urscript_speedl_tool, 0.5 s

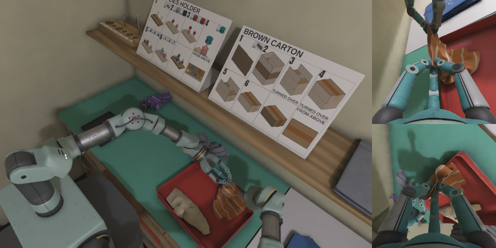R 311 909 481, -2 87 50, -65 36 -66, 0, tips 0 -10 148, 5 5 148, -5 5 147. L 242 923 562, 74 43 -52, -58 2 -82, 0, tips 0 8 148, 3 -7 147, -7 -5 148. Base. Camera 1043, 4 71 70, 100 -6 0

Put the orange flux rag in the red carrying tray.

speedl(in_tool([-0.002, 0.036, 0.016, -0.17, -0.01, -0.19]), a=5) # right
rq_move(183) # right
set_thumb([0.000, 0.000, 0.000]) # right
set_index([0.000, 0.000, 0.000]) # right
set_middle([0.000, 0.000, 0.000]) # right
speedl(in_tool([-0.021, 0.023, 0.001, -0.09, -0.16, 0.49]), a=5) # left
rq_move(181) # left
set_thumb([0.000, 0.000, 0.000]) # left
set_index([0.000, 0.000, 0.000]) # left
set_middle([0.000, 0.000, 0.000]) # left
set_base([0.000, 0.000, 0.000])
